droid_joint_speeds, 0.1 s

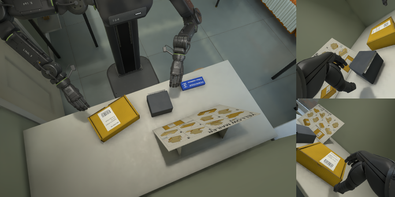R joints 31 101 -65 126 15 -9 76, 414 -345 914, 23 20 -95, 93 23 28, 67, tips 13 0 104, 18 79 106, 3 79 105, -11 80 102, -23 79 90. L joints 8 38 -27 130 25 -58 17, 461 112 899, 30 -17 -94, -80 49 -35, 53, tips 13 -6 104, 17 -72 106, 3 -72 105, -11 -72 102, -23 -74 91. Torso joints 721. Base. Camera 834 -171 1740, -36 14 -92, 36 93 0

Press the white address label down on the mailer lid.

[-0.04, -0.75, 0.31, -0.12, 1.16, -1.04, -1.28, 0.13, -0.001, -0.013, 0.000, 0.000, 0.014, 0.000, 0.000, 0.013, 0.000, 0.000, 0.011, 0.000, -0.007, 0.010, -0.002, -0.01, 0.01, 0.00, 0.01, 0.00, 0.00, 0.00, 0.35, 0.000, 0.000, 0.000, 0.000, 0.000, 0.000, 0.000, 0.000, 0.000, 0.000, 0.000, 0.000, 0.000, 0.000, 0.000, 0.000, 0.000, 0.000, 0.00]
